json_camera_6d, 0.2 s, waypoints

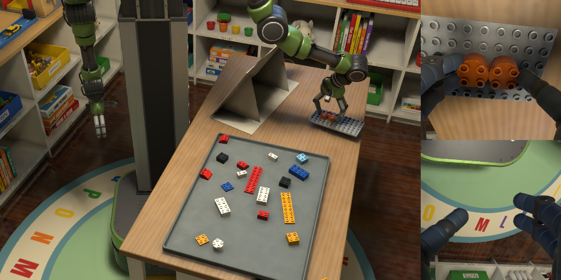R -466 -32 2115, 8 94 32, 23 29 -93, 45, tips 0 -32 145, 12 30 147, -12 30 147. L 451 -102 1889, 2 77 64, -86 -32 40, 53, tips 0 35 145, 12 -34 146, -12 -36 146. Base. Camera 1989, 1 -76 -65
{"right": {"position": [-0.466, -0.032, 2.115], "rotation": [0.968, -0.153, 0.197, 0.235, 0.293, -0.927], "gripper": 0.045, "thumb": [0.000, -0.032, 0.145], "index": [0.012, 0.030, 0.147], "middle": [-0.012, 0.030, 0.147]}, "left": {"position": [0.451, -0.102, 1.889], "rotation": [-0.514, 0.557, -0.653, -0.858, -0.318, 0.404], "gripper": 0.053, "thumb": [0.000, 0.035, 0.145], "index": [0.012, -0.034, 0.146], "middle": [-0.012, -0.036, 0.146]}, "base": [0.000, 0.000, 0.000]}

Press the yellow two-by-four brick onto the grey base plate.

{"right": {"position": [-0.466, -0.032, 2.115], "rotation": [0.968, -0.152, 0.197, 0.235, 0.293, -0.927], "gripper": 0.045, "thumb": [0.000, -0.032, 0.145], "index": [0.012, 0.031, 0.147], "middle": [-0.012, 0.031, 0.147]}, "left": {"position": [0.441, -0.084, 1.891], "rotation": [-0.346, 0.607, -0.715, -0.938, -0.209, 0.277], "gripper": 0.038, "thumb": [0.000, 0.006, 0.136], "index": [0.012, -0.010, 0.139], "middle": [-0.012, -0.009, 0.139]}, "base": [0.000, 0.000, 0.000]}
